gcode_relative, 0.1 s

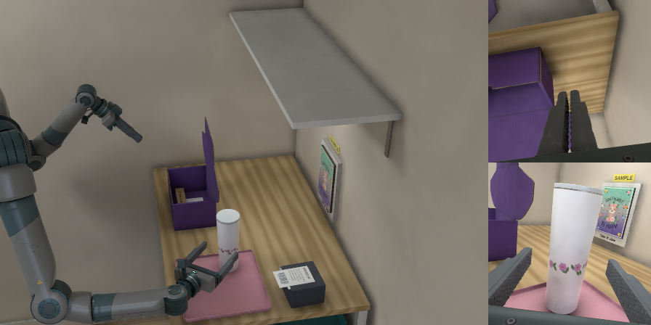R 616 -405 975, 85 53 -4, 53 -85 0, 104. L 613 237 1087, 63 -22 -75, 35 94 2, 4. Base. Camera -90 -1737 2200, 44 74 -51, 86 -51 0

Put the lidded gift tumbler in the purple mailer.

T1 G91 G1 X11.5 Y7.2 Z-1.1
T2 G91 G1 X0.5 Y0.2 Z-0.3 A0.0 B0.0 C0.0 S7.2
